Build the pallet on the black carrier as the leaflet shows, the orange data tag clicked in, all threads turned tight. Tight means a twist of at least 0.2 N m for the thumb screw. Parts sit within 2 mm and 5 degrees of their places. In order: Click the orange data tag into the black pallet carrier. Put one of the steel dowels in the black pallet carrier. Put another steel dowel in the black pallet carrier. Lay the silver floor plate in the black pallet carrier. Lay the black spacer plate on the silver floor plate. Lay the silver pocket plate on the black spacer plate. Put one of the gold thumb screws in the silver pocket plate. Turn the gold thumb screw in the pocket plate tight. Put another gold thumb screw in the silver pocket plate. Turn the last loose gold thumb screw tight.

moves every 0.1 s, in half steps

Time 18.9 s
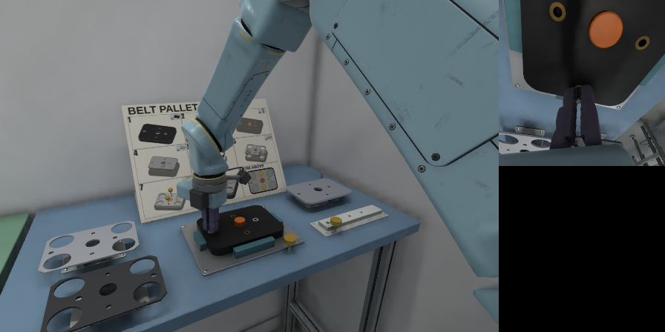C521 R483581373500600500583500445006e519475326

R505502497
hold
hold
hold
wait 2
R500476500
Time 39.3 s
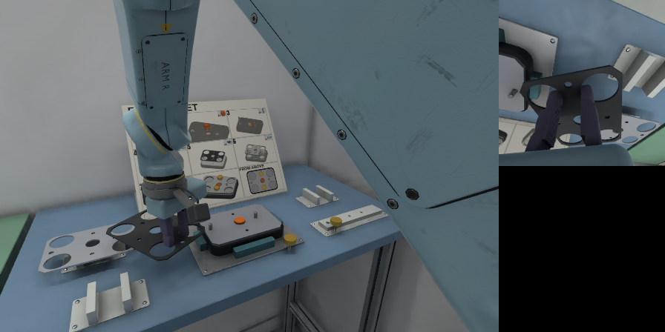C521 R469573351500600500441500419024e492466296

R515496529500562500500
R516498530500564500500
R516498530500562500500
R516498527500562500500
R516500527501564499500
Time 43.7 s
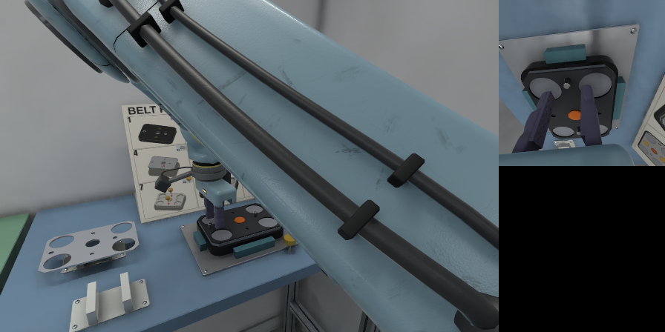C521 R482577378500600501446500584035e477487306

R471486490500438500500
R471490490500436500500
R468492491500436500500
R468494491501434501500
R468494491501436501500
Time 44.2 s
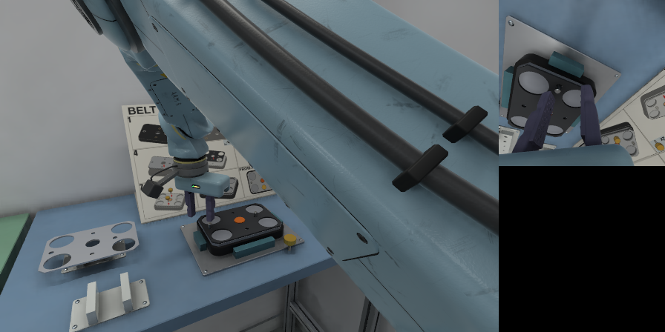C521 R473574376500600501408500539035e481482305

R468496491500436500500
R468498491500436500500e504496501
R470496492500438500500
R468498491500436500500
R468500491499436501500
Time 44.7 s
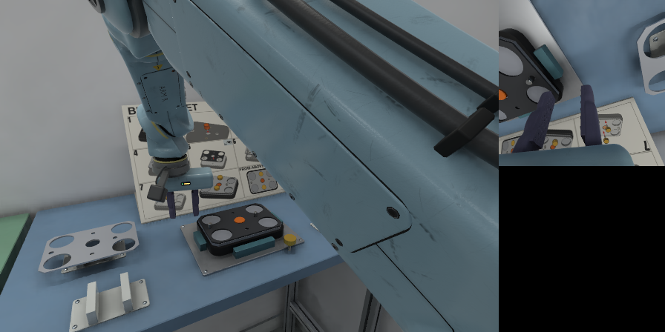C521 R465573373500600501402500479035e483480306

R468500491499436501500
R470500492500436500500
R468500491500436500500
R470502489500436500500
R471502490501436501500
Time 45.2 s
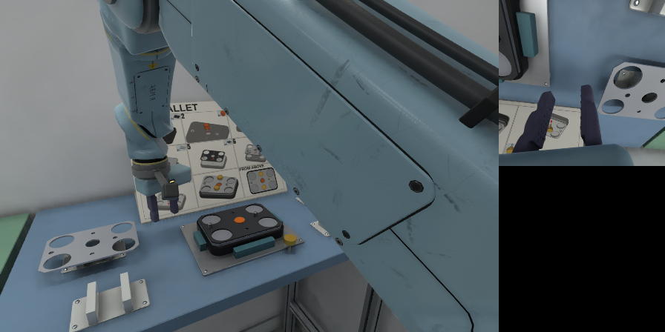C521 R455573371500600500438500421035e485480308

R470502492501436501500
R470504492500436500500
R468506491500436500500e495510506
R468506491500436500500
R468508491500436500500
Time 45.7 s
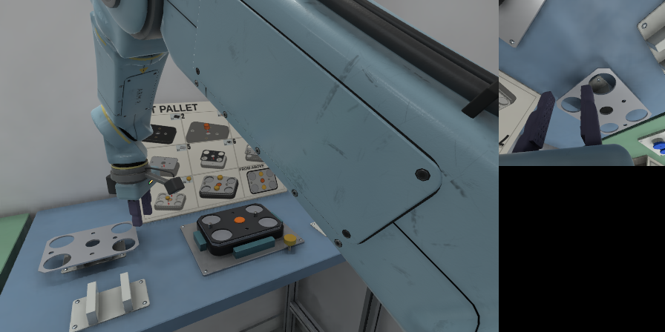C521 R446574368500600500497500400035e485482310

R470510492499438501500
R473512492499442501500
R478516494501454501500
R486520495501470501500
R493512496500486500500
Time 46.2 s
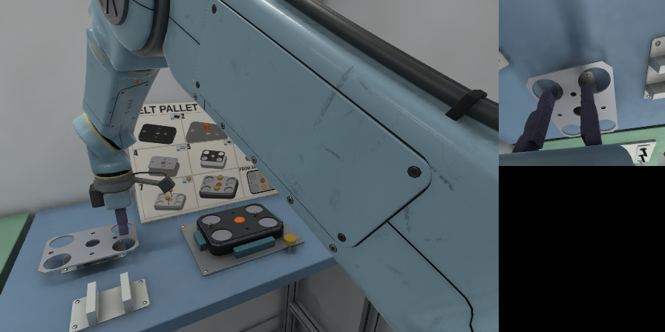C521 R440578366500600500543500410035e485486313

hold
hold
hold
R499516501
R497530500501500501494
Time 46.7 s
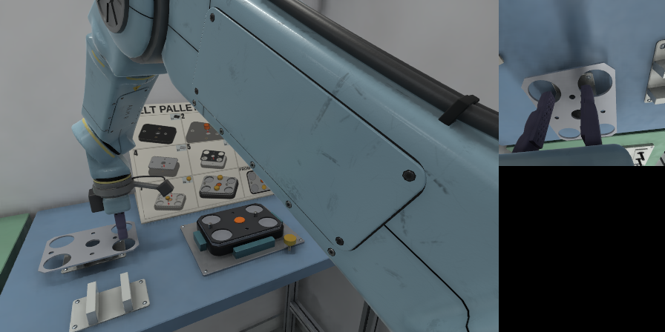C521 R439580366500600500545500411035e485487313

R496524502
R496506504
hold
R500500503
R501500501500500500472
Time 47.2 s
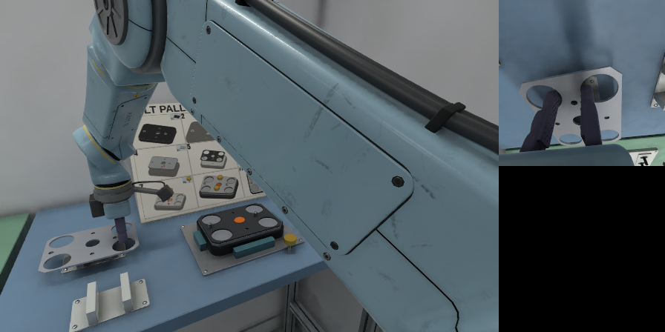C521 R439583367499600501545501411027e484489314

R500500500
hold
hold
hold
hold
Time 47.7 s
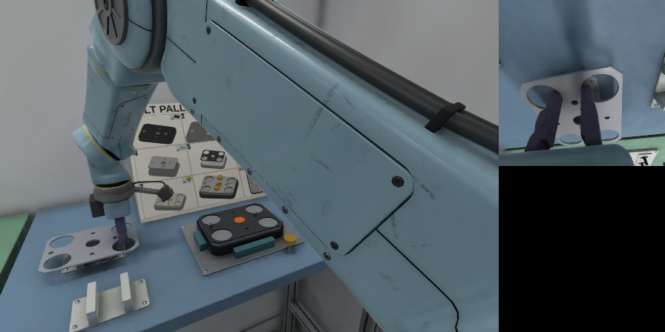C521 R439583367499600501545501411025e484489314

R509478502
R526454507
R561446516
R594454524
R614466528e563452507
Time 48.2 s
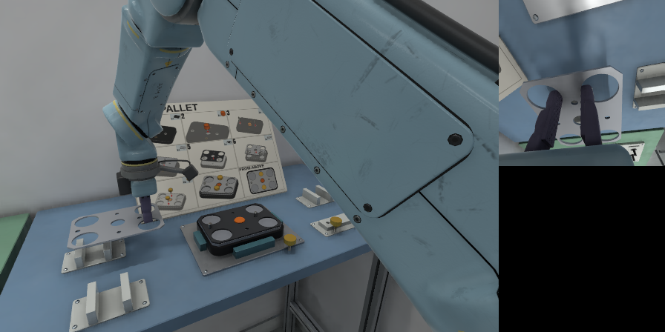C521 R455572371499600501545501411025e493479314

R622476531e564458509
R621488532
R625494533
R624498532
R622502531499502501500
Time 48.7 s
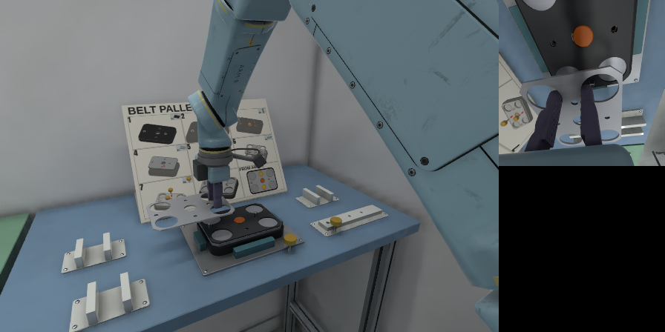C521 R489570379499600501544501410025e511470318

R618510532
R607516527
R576520519
R546520511
R522512506
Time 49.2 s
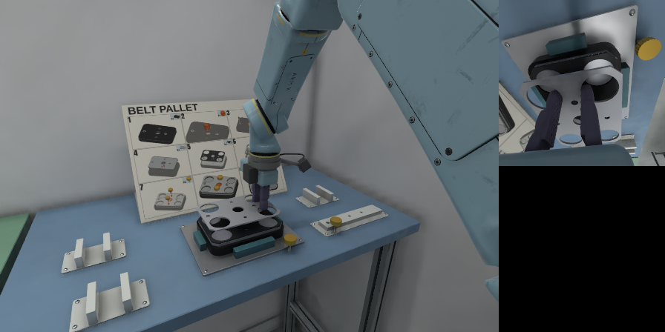C521 R511575385499600500544501410025e525471324

hold
R500500500
hold
hold
R499506499
R498512496501500499500
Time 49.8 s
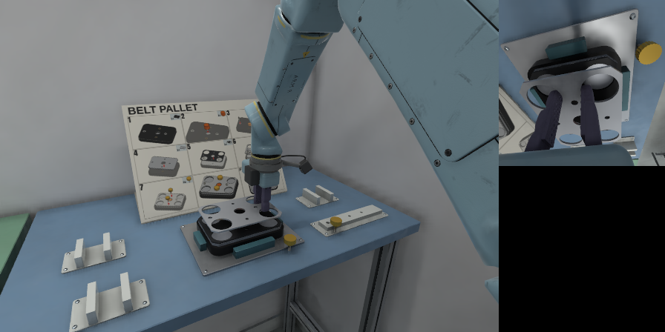C521 R511576384499600500544501410025e525471324

R498512496
R499508499
R500510500
R500512500
R500512500
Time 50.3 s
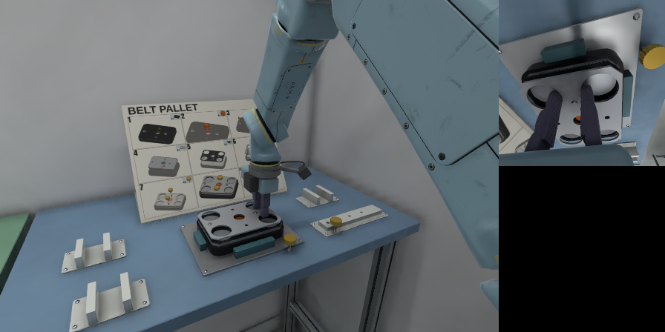C521 R511579384500600501544501410025e524473325

R500512500
R500508500
hold
hold
R501502496500500500510
R502502494500500500509e493498496
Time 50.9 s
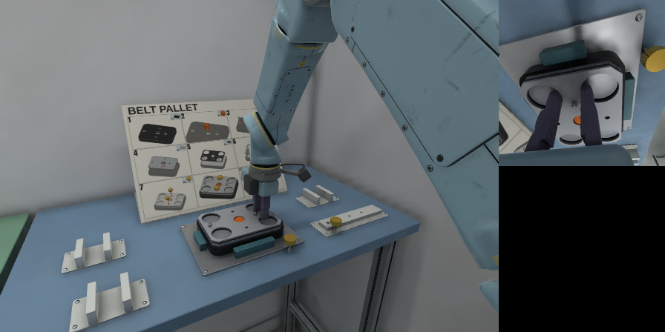C521 R511580384500600501544501410026e524473326

hold
hold
hold
hold
hold
R508480499
